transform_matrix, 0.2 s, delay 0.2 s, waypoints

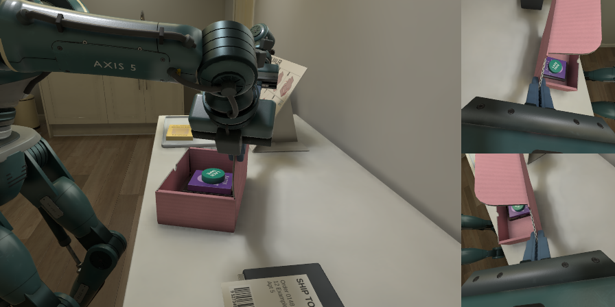R 609 -171 983, -1 64 -77, 100 -1 -2, 2. L 607 121 982, -1 -64 -77, -100 -2 3, 2. Base. Camera 667 -641 1179, -13 91 -39, 99 16 3
right matrix: 0.025 1.000 -0.007 0.609 0.769 -0.014 0.640 -0.171 0.639 -0.021 -0.769 0.983; gripper: 0.002
left matrix: 0.029 -1.000 -0.009 0.607 -0.769 -0.017 -0.638 0.121 0.638 0.025 -0.770 0.982; gripper: 0.002
base: 0.000 0.000 0.000

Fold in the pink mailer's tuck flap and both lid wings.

right matrix: 0.315 0.894 0.319 0.586 0.690 -0.447 0.569 -0.167 0.651 0.041 -0.758 0.982; gripper: 0.000
left matrix: 0.326 -0.892 0.314 0.585 -0.685 -0.451 -0.572 0.118 0.651 -0.029 -0.758 0.979; gripper: 0.000
